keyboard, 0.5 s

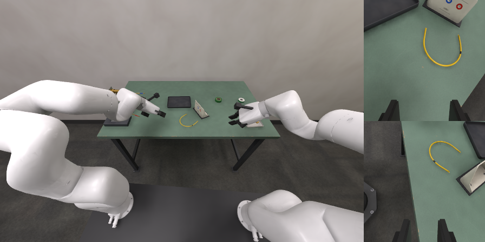R 294 503 470, -58 76 28, 19 -21 96, 30. L -147 567 588, 59 76 28, 70 -30 -65, 55. Camera 705, 0 74 67, 100 0 0

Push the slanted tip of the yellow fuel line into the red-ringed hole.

R> a20 f23 w115 i9 q17 l1 L> d111 r5 w12 i9 e2 j2
